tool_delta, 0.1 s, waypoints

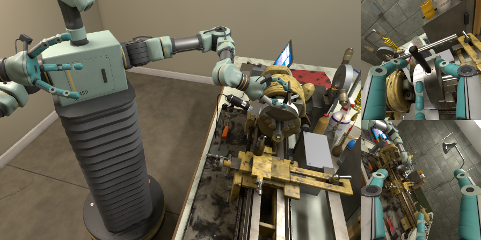R -286 298 584, 97 7 22, 23 -44 -87, 142, tips 0 -82 147, 71 41 147, -71 41 147. L 375 527 761, 92 38 -8, -10 4 -99, 62, tips 0 42 147, 34 -21 147, -29 -21 145. Camera 930, -1 64 77, 100 1 0

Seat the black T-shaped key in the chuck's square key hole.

R500500502500500500500 L491498487499499499528t500501500i513498501m470493501
